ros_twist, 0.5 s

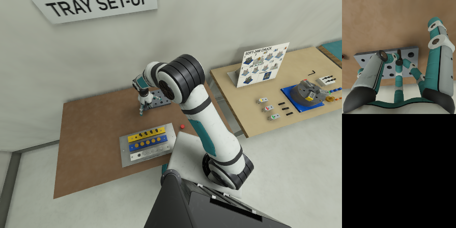R 352 501 106, 1 0 -100, 47 88 1, 12, tips 0 -13 146, 92 -30 144, 9 12 146, -9 12 146, -98 -32 141. Base. Head 18 66. Camera -1 209 875, 39 12 -91, 30 -95 0

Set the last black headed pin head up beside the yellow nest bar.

twist: {linear: {x: -0.232, y: 0.010, z: 0.000}, angular: {x: -0.01, y: 0.00, z: 0.37}}
gripper: {position: 0.000}
thumb: {thumb_x: 0.000, thumb_y: 0.000, thumb_z: 0.000}
index: {index_x: 0.000, index_y: 0.000, index_z: 0.000}
middle: {middle_x: 0.000, middle_y: 0.000, middle_z: 0.000}
ring: {ring_x: 0.000, ring_y: 0.000, ring_z: 0.000}
little: {little_x: 0.000, little_y: 0.000, little_z: 0.000}
cmd_vel: {linear: {x: 0.000, y: 0.000}, angular: {z: 0.000}}
head: {pan: 0.00, tilt: 0.00}
